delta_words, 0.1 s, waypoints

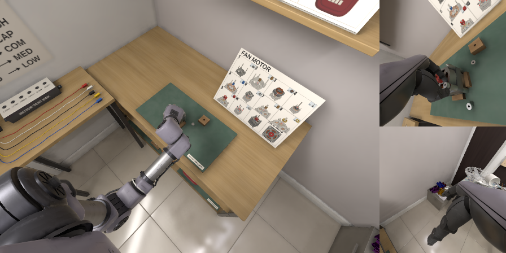R 430 587 -134, 12 94 32, 94 0 -35, 96, tips 15 -12 123, 26 105 124, 5 106 125, -16 106 122, -40 102 103. L -76 728 405, -28 93 25, -38 13 -92, 5, tips 15 -32 124, 22 -61 126, 5 -44 74, -11 -40 66, -27 -37 60. Base. Head 43 63. Camera 834, 0 89 45, 100 0 0

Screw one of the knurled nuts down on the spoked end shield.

R up 1 tipaway 0 L right 0 cw 9 close 5t500493498i499509497m500500498r500500499l500500498 B500500500 E499500
